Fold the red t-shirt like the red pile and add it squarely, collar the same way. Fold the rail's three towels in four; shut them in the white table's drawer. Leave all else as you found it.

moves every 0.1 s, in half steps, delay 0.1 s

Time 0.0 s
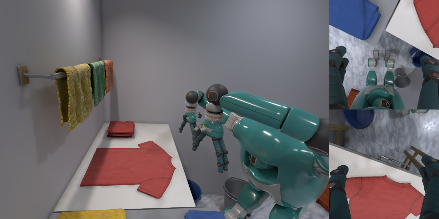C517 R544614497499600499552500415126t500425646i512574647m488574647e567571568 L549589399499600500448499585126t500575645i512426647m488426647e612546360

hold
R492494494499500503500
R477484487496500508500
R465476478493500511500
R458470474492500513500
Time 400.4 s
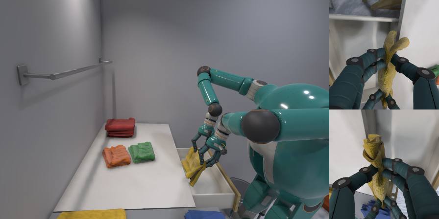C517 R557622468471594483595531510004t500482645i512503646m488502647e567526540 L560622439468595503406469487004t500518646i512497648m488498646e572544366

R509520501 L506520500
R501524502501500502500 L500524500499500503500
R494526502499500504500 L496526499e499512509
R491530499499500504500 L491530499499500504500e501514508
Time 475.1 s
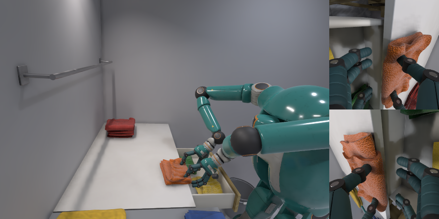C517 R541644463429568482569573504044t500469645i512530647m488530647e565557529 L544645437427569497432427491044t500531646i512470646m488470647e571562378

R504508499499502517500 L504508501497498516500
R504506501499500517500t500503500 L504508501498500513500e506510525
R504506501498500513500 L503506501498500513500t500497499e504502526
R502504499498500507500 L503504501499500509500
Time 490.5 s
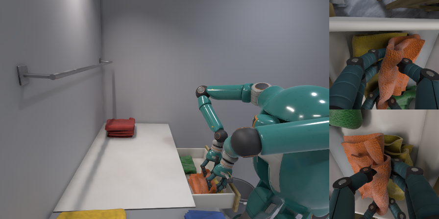C517 R574659468479596484597522507005t500482645i512504647m488505647e566555531 L576660442477597504403477490006t500523644i512500646m488500647e572563378

R493500498 L493502498
R493502498 L491500499
R491502499 L491502499
R489502499 L489502499
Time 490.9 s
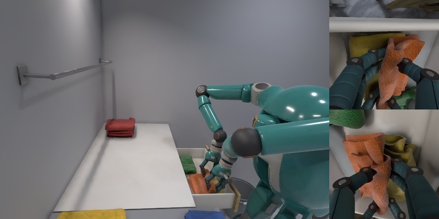C517 R572660468479596484597522507005t500482645i512504647m488505647e566555531 L575660441477597504403478490006t500523644i512500646m488500647e572563378

R489502499 L489502499501500497500
R491504499501500497500 L491504499
R491504499 L491504499501500497500
R492504501499498498500 L493504498499500496500
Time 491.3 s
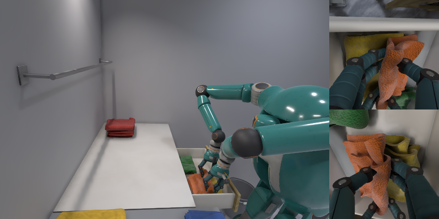C517 R570660468480597484597521507005t500482645i512504647m488505647e565554530 L573660441478597505403479490006t500523644i512500646m488500647e572563377

R494504500499498496500 L493504498
R496504499501500496500 L494506500501500497500
R496504499
L497502499
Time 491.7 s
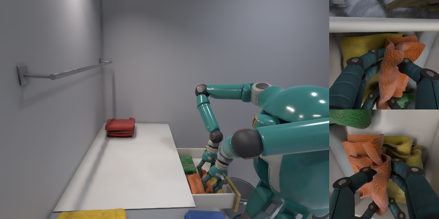C517 R569661467482597484598519508005t500482645i512504647m488505647e565553529 L571661441480598505402481490006t500523644i512500646m488500647e572563377

hold
hold
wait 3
R503502501499500498500i500486493m500486493e496494493 L500502500499500498500i500510494m500512493
R503502501501500496500t500508496i500496496m500497496e495492491 L500502500501500496500t500492498i500500498m500501497
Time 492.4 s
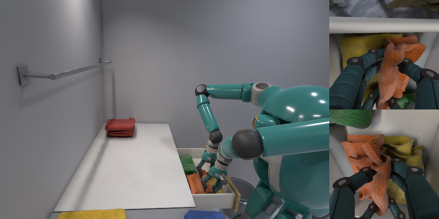C517 R568661467482597484598519508005t500482645i512504647m488505647e565553529 L571661441480598505402481490006t500523644i512500646m488500647e572563376

R502500499501500496500t500493500i500517500m500516500 L499500498500500494500t500504500i500480501m500480500
R506502500500500494500t500482501i500530500m500527500 L501500497500500494500t500513501i500469501m500471500
R506502500499500492500t500479501i500528499m500525500 L502502499500500494500t500516502i500472500m500474500
R504500501502500493500t500481501i500520499m500520499 L503502501500500494500t500515502i500479500m500477500
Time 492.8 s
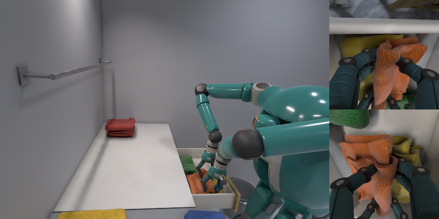C517 R569661467486598484598516508024t500477645i512517647m488518647e564552528 L571662441484599505402485490025t500526644i512484647m488485647e572563376

R502498499502498493500t500487500i500509499m500510499 L503500501501500491500t500506501m500488500
R502500499501498491500t500497500i500503500m500504500 L500500500501500491500t500501500i500495500
R500500500501500489500t500503500 L500498500501500491500
R500500500501500489500i500497500m500497500 L502498499501500489500t500498500
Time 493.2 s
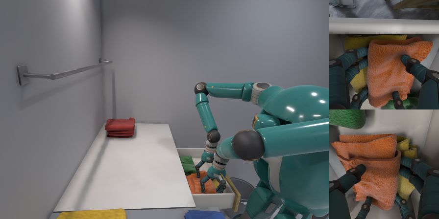C517 R570661467492599485599510509061t500458645i512536647m488536647e563549526 L572662441490599506401490490057t500539646i512464647m488465647e572563375

R500500500501500491500t500509499i500493499m500492499 L502500499501500489500t500499500e499496498
R498500501501500491500t500502500i500499500m500498500 L502500499501500491500
R498498501501500491500t500506499i500496499m500496499 L502498499501502491500
R497498499499498492500t500507499i500495499m500495499e496490493 L502498499501500491500
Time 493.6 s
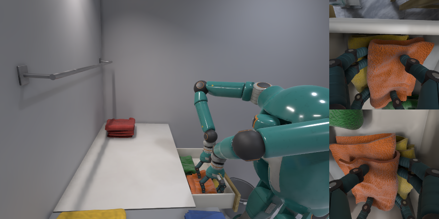C517 R570661468499599486600502509050t500465645i512532646m488531646e561546523 L572661441497600506400498490056t500538646i512464647m488464647e572563374

R498498501499498492500t500505500i500496500m500496500e499496498 L500498500501500491500
R498498501501500491500e500498500 L500500500499500492500t500499500
R496498499502500493500i500499501 L500498500500500494500
R497498499500500494500i500498500m500499500e500500500 L503498501500500494500
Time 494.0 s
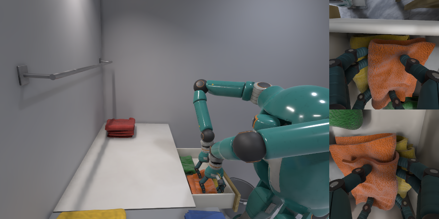C517 R570661467505599486599496509042t500469645i512528646m488528646e560545522 L572661441504600507401504491056t500538646i512464647m488464647e572563373

R497498499501500496500e503504508 L502498499501500496500t500499499
R498500501501500496500i500499500e502504506 L502500499501502496500
R498500501e501502502 L500500500
hold
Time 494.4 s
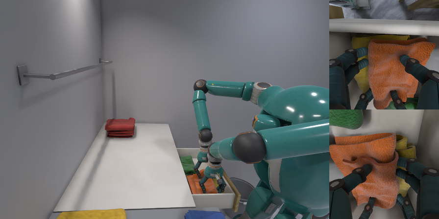C517 R569660467509599487599492510041t500470645i512527646m488527646e561545522 L573661441508599507401508491056t500537645i512464647m488464647e572564372

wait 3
R500502500t500499500 Lt500500501
R498504501t500495501i500505501m500504501
R497504503t500488501i500513501m500512501
R497504503t500485500i500518500m500517500
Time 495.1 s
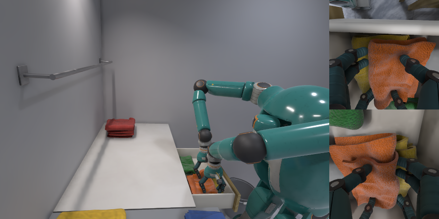C517 R569661467509599487599492509042t500469645i512528646m488528646e561545522 L573661441508599507401508491056t500537646i512464647m488464647e572564372

R497502503499500498500t500486500m500515500
R494502502t500489499
R492502503501500497500
R493502504t500495500
